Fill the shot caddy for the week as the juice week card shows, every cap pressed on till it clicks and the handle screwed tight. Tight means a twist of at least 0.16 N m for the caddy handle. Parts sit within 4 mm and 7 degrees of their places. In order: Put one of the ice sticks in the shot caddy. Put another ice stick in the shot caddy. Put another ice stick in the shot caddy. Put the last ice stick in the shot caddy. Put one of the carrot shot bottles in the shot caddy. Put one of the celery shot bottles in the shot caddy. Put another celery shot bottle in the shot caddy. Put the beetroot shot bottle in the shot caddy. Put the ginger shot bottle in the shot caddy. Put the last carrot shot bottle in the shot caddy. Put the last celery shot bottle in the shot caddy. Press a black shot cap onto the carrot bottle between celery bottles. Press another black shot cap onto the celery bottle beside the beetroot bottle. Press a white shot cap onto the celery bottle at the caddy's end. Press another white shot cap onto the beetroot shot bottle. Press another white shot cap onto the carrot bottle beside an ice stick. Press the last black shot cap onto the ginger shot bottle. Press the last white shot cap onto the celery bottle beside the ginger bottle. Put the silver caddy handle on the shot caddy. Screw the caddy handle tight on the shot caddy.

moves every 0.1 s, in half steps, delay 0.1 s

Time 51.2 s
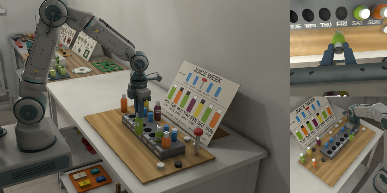C523 R496649554500600501550501413021e422543540

R513490601
R511498597
R509510577
R506522550
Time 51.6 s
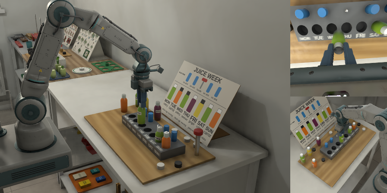C523 R498649573500600500550500413021e426545546

R503522523
R501512508
hold
hold
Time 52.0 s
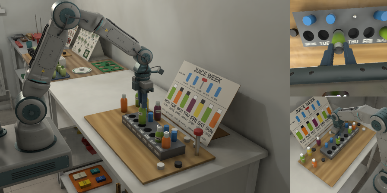C523 R499652576500600501550501413021e428546548

R499498498
hold
hold
R499498498
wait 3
R500506500
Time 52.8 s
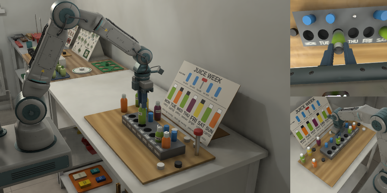C523 R498652576500600501550501413021e428546548

R500512500
R500516500
R500516500
R500522500
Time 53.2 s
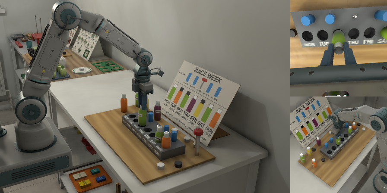C523 R498655576500600501550501413021e430547548

R500528500
R500532500
R500530500
R500526500
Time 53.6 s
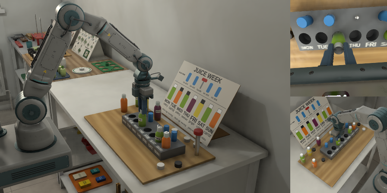C523 R498661576500600501550501413021e433549549

R500518500
R500508500
hold
hold
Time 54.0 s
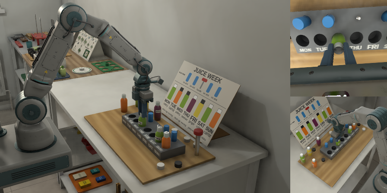C523 R498664576500600501550501413021e434549550

hold
R500500500
R501500502
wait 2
R500500500500500500519
hold
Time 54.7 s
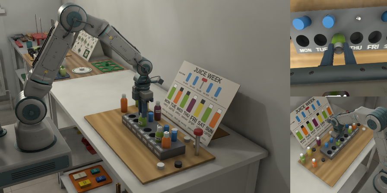C523 R498664576500600501550501413032e434549550

hold
hold
R501490502
R502472506
R511456519
